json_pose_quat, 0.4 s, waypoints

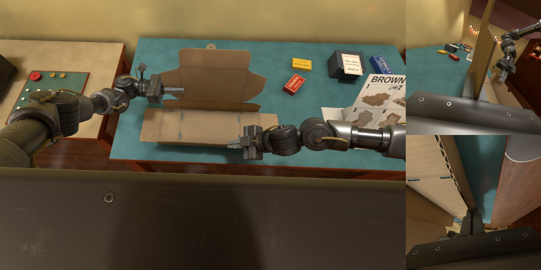R 369 -95 71, 19 64 -74, -97 2 -24, 3. L 562 100 138, -2 -100 0, -99 2 13, 2. Base. Camera 108 2 746, 40 1 -92, 3 -100 0
{"right": {"position": [0.369, -0.095, 0.071], "rotation": [0.323, -0.683, 0.636, 0.159], "gripper": 0.003}, "left": {"position": [0.562, 0.100, 0.138], "rotation": [0.535, 0.526, -0.471, 0.464], "gripper": 0.002}, "base": [0.000, 0.000, 0.000]}

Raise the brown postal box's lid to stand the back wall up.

{"right": {"position": [0.371, -0.095, 0.065], "rotation": [0.321, -0.686, 0.634, 0.156], "gripper": 0.000}, "left": {"position": [0.566, 0.100, 0.137], "rotation": [0.538, 0.530, -0.466, 0.461], "gripper": 0.000}}
